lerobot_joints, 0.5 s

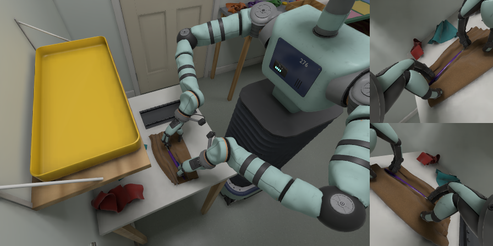R joints 74 41 -81 99 54 -71 111, 534 -38 35, -1 18 -98, 100 5 0, 33, tips 13 17 105, 18 62 105, 4 64 105. L joints 70 49 -80 104 52 -67 106, 530 92 32, -1 -18 -98, -100 5 0, 34, tips 13 -17 104, 18 -63 105, 3 -64 105. Torso joints 227. Base. Camera 673 336 709, -26 -53 -80, -91 40 3
{"right_j1.pos": 73.8, "right_j2.pos": 40.5, "right_j3.pos": -81.2, "right_j4.pos": 99.3, "right_j5.pos": 53.6, "right_j6.pos": -70.6, "right_j7.pos": 110.7, "right_grip.pos": 41, "right_thumb_x.pos": 12.8, "right_thumb_y.pos": 17.0, "right_thumb_z.pos": 104.5, "right_index_x.pos": 17.9, "right_index_y.pos": 61.6, "right_index_z.pos": 105.1, "right_middle_x.pos": 3.7, "right_middle_y.pos": 64.0, "right_middle_z.pos": 105.1, "left_j1.pos": 70.2, "left_j2.pos": 49.0, "left_j3.pos": -79.9, "left_j4.pos": 104.0, "left_j5.pos": 52.2, "left_j6.pos": -66.6, "left_j7.pos": 106.5, "left_grip.pos": 42, "left_thumb_x.pos": 12.9, "left_thumb_y.pos": -17.1, "left_thumb_z.pos": 104.3, "left_index_x.pos": 17.8, "left_index_y.pos": -63.0, "left_index_z.pos": 105.3, "left_middle_x.pos": 3.3, "left_middle_y.pos": -64.0, "left_middle_z.pos": 105.1, "t1.pos": 227.2, "forward.pos": 0.0, "left.pos": 0.0, "turn_left.pos": 0.0}

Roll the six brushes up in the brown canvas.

{"right_j1.pos": 73.2, "right_j2.pos": 39.7, "right_j3.pos": -81.6, "right_j4.pos": 97.9, "right_j5.pos": 52.7, "right_j6.pos": -69.7, "right_j7.pos": 109.7, "right_grip.pos": 43, "right_thumb_x.pos": 12.8, "right_thumb_y.pos": 15.6, "right_thumb_z.pos": 104.5, "right_index_x.pos": 17.9, "right_index_y.pos": 63.1, "right_index_z.pos": 105.1, "right_middle_x.pos": 3.7, "right_middle_y.pos": 62.5, "right_middle_z.pos": 105.1, "left_j1.pos": 69.3, "left_j2.pos": 48.2, "left_j3.pos": -80.1, "left_j4.pos": 102.7, "left_j5.pos": 50.7, "left_j6.pos": -66.1, "left_j7.pos": 106.3, "left_grip.pos": 42, "left_thumb_x.pos": 12.9, "left_thumb_y.pos": -15.7, "left_thumb_z.pos": 104.2, "left_index_x.pos": 17.8, "left_index_y.pos": -62.6, "left_index_z.pos": 105.2, "left_middle_x.pos": 3.3, "left_middle_y.pos": -62.6, "left_middle_z.pos": 105.1, "t1.pos": 227.2, "forward.pos": 0.0, "left.pos": 0.0, "turn_left.pos": 0.0}
